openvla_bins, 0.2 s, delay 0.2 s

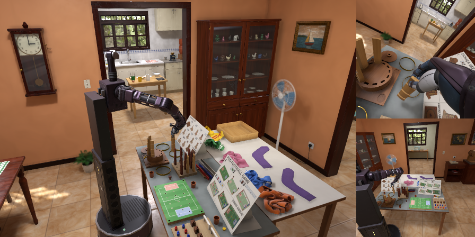R -45 148 1975, -24 92 31, -19 -36 91, 3, tips 15 33 104, 18 50 104, 4 48 102, -9 34 56, -18 33 50. Base. Camera 1127, -2 -93 -38

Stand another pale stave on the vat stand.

100 130 121 128 78 107 0 128 128 128 128 128 128 128 128 128 128 128 128 128 128 128 128 128 128
